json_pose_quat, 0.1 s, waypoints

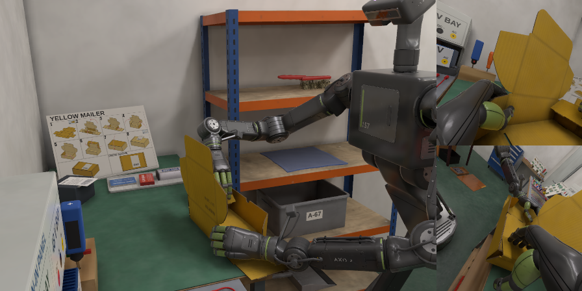R 500 -225 67, 2 6 -100, -1 100 6, 79, tips 15 0 124, 21 93 125, 4 94 125, -13 95 122, -27 93 108. L 573 8 41, 31 -88 -35, -88 -13 -45, 0, tips 18 -51 119, 20 -65 125, 5 -57 124, -12 -55 121, -27 -60 109. Base. Camera 820 931 556, -25 -93 -27, -96 26 -3
{"right": {"position": [0.500, -0.225, 0.067], "rotation": [0.010, -0.007, 0.999, 0.032], "gripper": 0.079, "thumb": [0.015, 0.000, 0.124], "index": [0.021, 0.093, 0.125], "middle": [0.004, 0.094, 0.125], "ring": [-0.013, 0.095, 0.122], "little": [-0.027, 0.093, 0.108]}, "left": {"position": [0.573, 0.008, 0.041], "rotation": [0.202, 0.531, -0.627, 0.534], "gripper": 0.000, "thumb": [0.018, -0.051, 0.119], "index": [0.020, -0.065, 0.125], "middle": [0.005, -0.057, 0.124], "ring": [-0.012, -0.055, 0.121], "little": [-0.027, -0.060, 0.109]}, "base": [0.000, 0.000, 0.000]}

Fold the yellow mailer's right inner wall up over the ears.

{"right": {"position": [0.500, -0.226, 0.066], "rotation": [0.008, -0.010, 0.999, 0.031], "gripper": 0.077, "middle": [0.004, 0.091, 0.125], "little": [-0.028, 0.094, 0.108]}, "left": {"position": [0.572, 0.008, 0.039], "rotation": [0.204, 0.529, -0.629, 0.531], "thumb": [0.010, -0.071, 0.107], "index": [0.020, -0.042, 0.116], "middle": [0.005, -0.047, 0.118], "ring": [-0.012, -0.056, 0.121]}, "base": [0.000, 0.000, -0.001]}
